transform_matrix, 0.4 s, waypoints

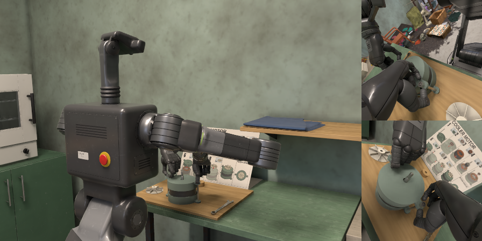R 406 -85 105, 0 -1 -100, 87 50 0, 12, tips 18 27 106, 17 66 108, 6 43 69, -10 41 60, -22 39 55. L 405 72 103, 0 1 -100, 47 88 1, 14, tips 17 -27 106, 17 -67 107, 7 -44 68, -10 -41 60, -22 -39 55. Base. Camera -832 -853 595, 82 56 -15, 56 -83 -2
right matrix: -0.497 0.868 0.002 0.406 0.868 0.497 -0.010 -0.085 -0.009 -0.003 -1.000 0.105; gripper: 0.012; thumb: 0.018 0.027 0.106; index: 0.017 0.066 0.108; middle: 0.006 0.043 0.069; ring: -0.010 0.041 0.060; little: -0.022 0.039 0.055
left matrix: -0.881 0.474 -0.001 0.405 0.474 0.881 0.008 0.072 0.004 0.006 -1.000 0.103; gripper: 0.014; thumb: 0.017 -0.027 0.106; index: 0.017 -0.067 0.107; middle: 0.007 -0.044 0.068; ring: -0.010 -0.041 0.060; little: -0.022 -0.039 0.055
base: 0.000 0.000 0.000

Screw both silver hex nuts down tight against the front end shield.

right matrix: -0.944 0.329 0.001 0.408 0.329 0.944 -0.001 -0.083 -0.002 0.000 -1.000 0.105; thumb: 0.018 0.028 0.106; middle: 0.006 0.043 0.074; ring: -0.010 0.039 0.064; little: -0.021 0.039 0.057
left matrix: -0.976 -0.217 -0.002 0.408 -0.217 0.976 0.001 0.073 0.002 0.001 -1.000 0.103; gripper: 0.012; index: 0.018 -0.067 0.108; middle: 0.006 -0.044 0.074; ring: -0.010 -0.040 0.065; little: -0.021 -0.039 0.057
